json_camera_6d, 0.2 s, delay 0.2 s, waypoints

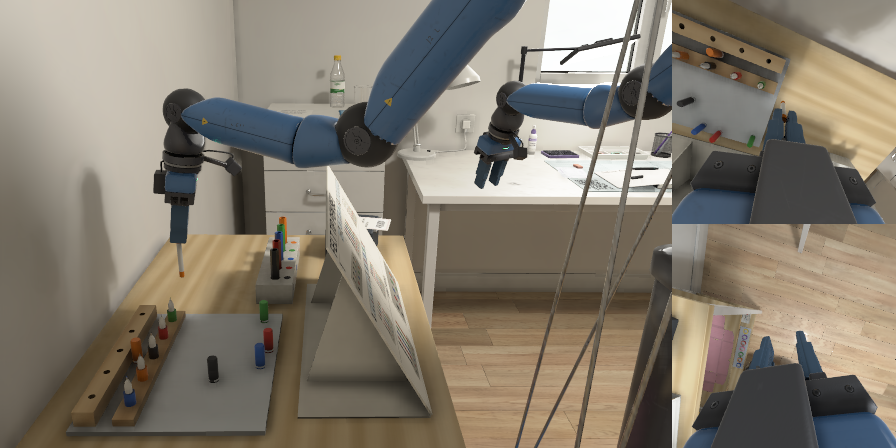R 375 -108 1406, -10 78 62, 90 -19 39, 34. L -285 19 1025, -14 94 32, -19 -34 92, 8. Base. Camera 1345, 1 -94 -35
{"right": {"position": [0.375, -0.108, 1.406], "rotation": [-0.425, -0.595, 0.682, 0.900, -0.194, 0.391], "gripper": 0.034}, "left": {"position": [-0.285, 0.019, 1.025], "rotation": [-0.972, -0.072, -0.223, -0.186, -0.342, 0.921], "gripper": 0.008}, "base": [0.000, 0.000, 0.000]}

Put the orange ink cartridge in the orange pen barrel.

{"right": {"position": [0.375, -0.107, 1.405], "rotation": [-0.425, -0.595, 0.682, 0.900, -0.193, 0.392], "gripper": 0.034}, "left": {"position": [-0.234, -0.031, 1.102], "rotation": [-0.973, -0.069, -0.219, -0.182, -0.345, 0.921], "gripper": 0.000}, "base": [0.000, 0.000, -0.001]}
